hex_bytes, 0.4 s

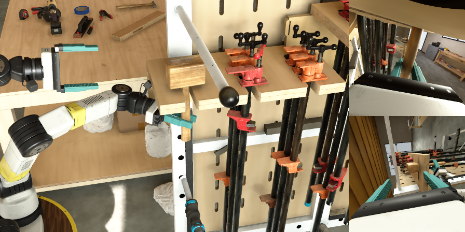R -244 648 1157, 96 12 26, -9 98 -16, 105. L 38 909 1242, 92 14 -37, -37 0 -93, 28. Camera 2256, -1 58 81, 100 2 0

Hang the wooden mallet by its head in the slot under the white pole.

7FC7FF8008008008000B375070A77C800800800D54
